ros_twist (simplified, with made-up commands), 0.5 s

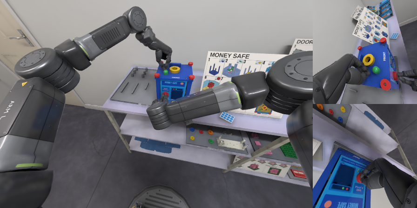R 543 64 104, 100 -1 1, 1 24 -97, 0, tips 16 42 124, 23 49 124, 4 44 122, -10 40 65, -21 39 58. L 637 87 215, 2 -3 -100, -52 85 -4, 0, tips 15 -47 122, 23 -47 124, 6 -48 124, -10 -43 56, -22 -42 51. Base. Head 12 38. Camera 149 17 472, 67 16 -72, 20 -98 -3

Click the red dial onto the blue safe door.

right_twist: {linear: {x: -0.040, y: 0.001, z: -0.004}, angular: {x: 0.00, y: 0.00, z: 0.00}}
right_gripper: {position: 0.000}
right_thumb: {thumb_x: 0.002, thumb_y: 0.013, thumb_z: -0.008}
right_index: {index_x: -0.003, index_y: -0.007, index_z: -0.005}
right_middle: {middle_x: -0.001, middle_y: -0.007, middle_z: -0.005}
right_ring: {ring_x: 0.000, ring_y: 0.000, ring_z: -0.009}
right_little: {little_x: 0.001, little_y: 0.000, little_z: -0.005}
left_twist: {linear: {x: 0.005, y: 0.000, z: 0.017}, angular: {x: 0.00, y: 0.00, z: 0.00}}
left_gripper: {position: 0.000}
left_thumb: {thumb_x: -0.007, thumb_y: 0.030, thumb_z: 0.021}
left_index: {index_x: 0.008, index_y: -0.017, index_z: 0.011}
left_middle: {middle_x: 0.001, middle_y: -0.016, middle_z: 0.010}
left_ring: {ring_x: 0.000, ring_y: -0.003, ring_z: -0.006}
left_little: {little_x: -0.001, little_y: -0.002, little_z: -0.005}
cmd_vel: {linear: {x: 0.001, y: 0.000}, angular: {z: 0.000}}
head: {pan: 0.00, tilt: 0.00}
